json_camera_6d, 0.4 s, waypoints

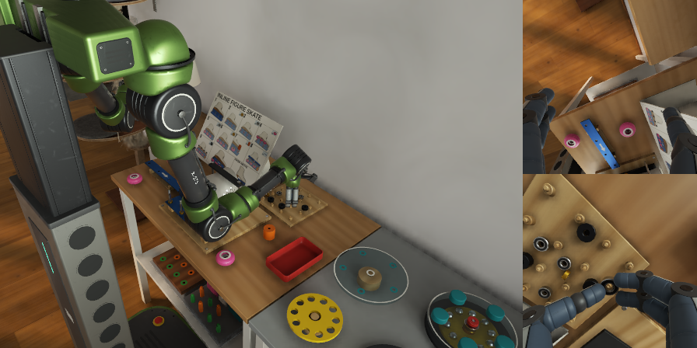R 103 100 1453, -2 83 56, -1 56 -83, 9, tips 0 -13 129, 12 13 131, -12 13 131. L -433 -318 1760, -2 83 56, 98 -8 16, 126, tips 0 75 145, 12 -74 147, -12 -74 147. Base. Camera 960, 3 -83 -56
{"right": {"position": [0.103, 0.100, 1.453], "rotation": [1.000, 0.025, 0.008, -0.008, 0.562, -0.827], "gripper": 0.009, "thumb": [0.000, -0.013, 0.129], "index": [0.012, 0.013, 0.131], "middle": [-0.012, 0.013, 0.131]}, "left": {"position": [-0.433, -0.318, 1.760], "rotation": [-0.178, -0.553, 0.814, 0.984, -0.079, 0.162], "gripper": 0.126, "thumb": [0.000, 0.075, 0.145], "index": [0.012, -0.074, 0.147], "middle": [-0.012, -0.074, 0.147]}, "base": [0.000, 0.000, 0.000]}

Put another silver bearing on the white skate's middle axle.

{"right": {"position": [0.021, 0.069, 1.378], "rotation": [0.991, -0.049, 0.122, 0.129, 0.557, -0.821], "gripper": 0.000, "thumb": [0.000, -0.003, 0.123], "index": [0.012, 0.006, 0.127], "middle": [-0.012, 0.004, 0.126]}, "left": {"position": [-0.433, -0.318, 1.760], "rotation": [-0.178, -0.553, 0.814, 0.984, -0.079, 0.162], "gripper": 0.126, "thumb": [0.000, 0.075, 0.145], "index": [0.012, -0.074, 0.147], "middle": [-0.012, -0.074, 0.147]}, "base": [0.000, 0.000, 0.000]}
